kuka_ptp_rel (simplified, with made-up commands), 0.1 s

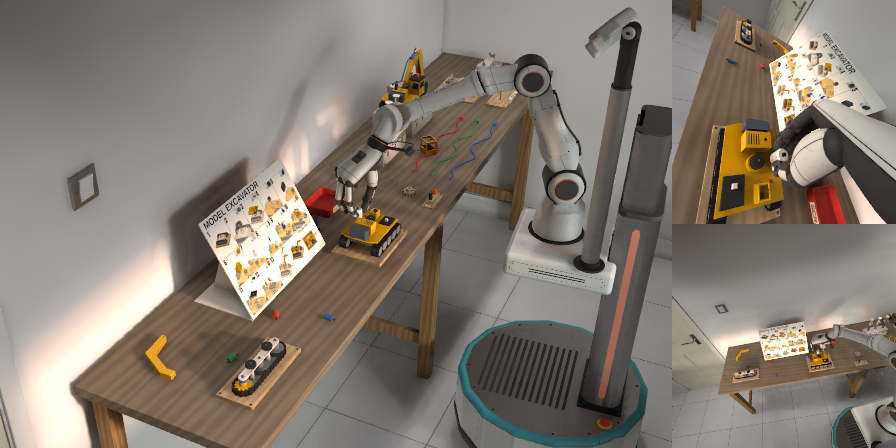R joints -16 16 100 23 45 -71, 622 262 115, 0 -1 -100, 60 80 -1, 18, tips 21 45 177, 34 83 178, 9 85 177, -15 61 79, -31 59 72. Torso joints 426. Base. Camera -134 2365 1447, 31 -79 -53, -93 -37 0

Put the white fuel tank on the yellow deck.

PTP_REL {A1 -0.06, A2 0.26, A3 -0.18, A4 0.06, A5 -0.11, A6 0.03}
GRIP(3.5)
